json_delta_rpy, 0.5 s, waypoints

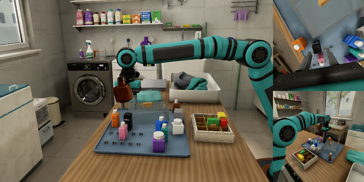R 848 281 941, 0 0 -100, -100 -4 0, 46. Base. Camera 541 1150 1293, 28 -91 -29, -96 -29 -3

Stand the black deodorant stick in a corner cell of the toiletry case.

{"arm": {"position": {"x": 6.5, "y": 1.2, "z": -42.4}, "rotation": {"roll": -0.1, "pitch": -0.4, "yaw": 0.0}}, "base": {"forward": 0.1, "left": 0.2, "turn_left": 0.0}}
